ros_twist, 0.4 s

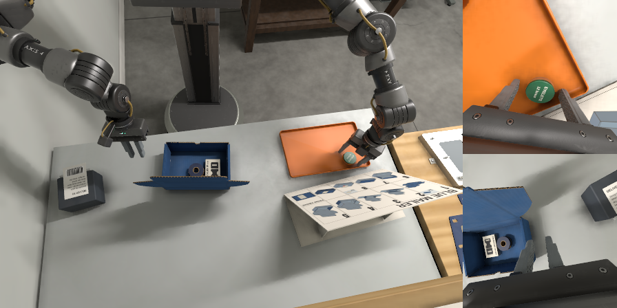R 582 -157 181, 37 6 -93, 1 -100 -6, 22. L 542 623 21, 13 -11 -98, 64 77 0, 75. Base. Camera 862 101 910, -35 5 -94, 2 100 4

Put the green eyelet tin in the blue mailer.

right_twist: {linear: {x: 0.000, y: 0.000, z: 0.000}, angular: {x: 0.00, y: 0.00, z: 0.00}}
right_gripper: {position: 0.022}
left_twist: {linear: {x: 0.000, y: 0.000, z: -0.001}, angular: {x: 0.00, y: 0.01, z: 0.00}}
left_gripper: {position: 0.065}
cmd_vel: {linear: {x: 0.000, y: 0.000}, angular: {z: 0.000}}
